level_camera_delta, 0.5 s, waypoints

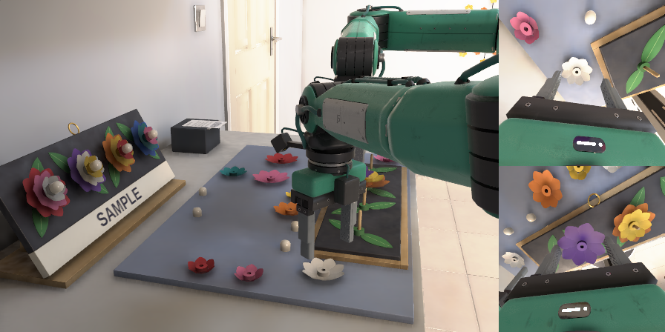R 188 309 879, 0 100 -1, 56 1 83, 81. L 114 353 664, 1 100 -1, 80 0 60, 74. Base. Camera 418, -1 33 95, 100 2 0

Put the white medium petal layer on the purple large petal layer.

R530513491500510499498 L494520492500500500500 B500500500
